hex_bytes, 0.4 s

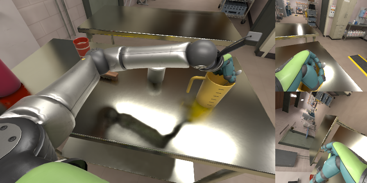R 353 80 218, -78 -8 63, 56 37 74, 96, tips 15 -12 123, 21 106 124, 4 106 125, -13 107 122, -28 104 102. L 342 315 345, 65 72 -24, -38 3 -92, 0, tips 18 -37 106, 19 -52 108, 7 -45 66, -10 -42 59, -21 -41 54. Camera 1450, 0 74 67, 100 0 0

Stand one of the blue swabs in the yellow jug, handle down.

8008008008008008000008008008008008008008008008008008008008008008008107FF7D18137F6813FF37F883780F7F87D6811800800800800800800800800800
